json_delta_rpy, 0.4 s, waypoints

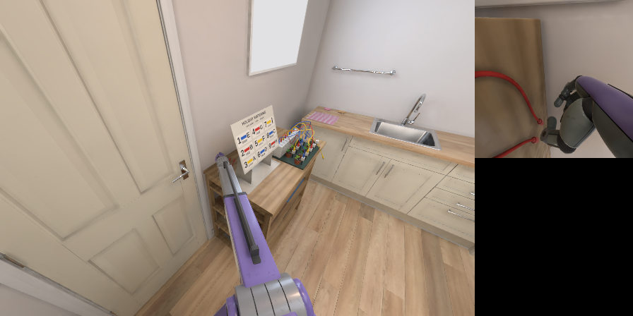R 830 -435 951, 21 -75 -62, 97 24 3, 6, tips 18 30 103, 18 66 105, 6 36 87, -8 32 79, -18 32 71. Base. Head -40 36. Camera 24 114 1696, 62 -52 -59, -64 -77 0

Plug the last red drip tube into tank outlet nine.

{"arm": {"position": {"x": 4.2, "y": -10.2, "z": -41.2}, "rotation": {"roll": 0.0, "pitch": 0.0, "yaw": 0.5}, "thumb": {"thumb_x": -0.1, "thumb_y": -0.1, "thumb_z": 0.0}, "index": {"index_x": -0.1, "index_y": 0.2, "index_z": 0.0}, "middle": {"middle_x": 0.0, "middle_y": -0.3, "middle_z": -0.3}, "ring": {"ring_x": 0.0, "ring_y": -0.6, "ring_z": -1.3}, "little": {"little_x": 0.2, "little_y": 0.2, "little_z": 0.5}}, "base": {"forward": 0.1, "left": 0.1, "turn_left": 0.0}}
